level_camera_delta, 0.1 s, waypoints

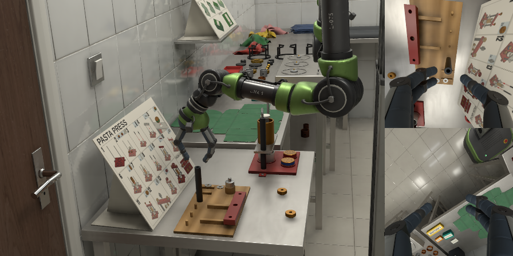R 551 411 2166, 0 100 0, -72 0 -70, 64, tips 0 -41 145, 12 40 147, -12 40 147. L -28 585 1481, 0 100 0, -97 0 26, 43, tips 0 30 145, 12 -30 146, -12 -30 146. Base. Camera 1522, -2 32 95, 100 7 0

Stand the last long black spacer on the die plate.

R500500499500500500501t500500500i500501500m500501500 L500502500500500500499t500498500i500502500m500502500 B500500500
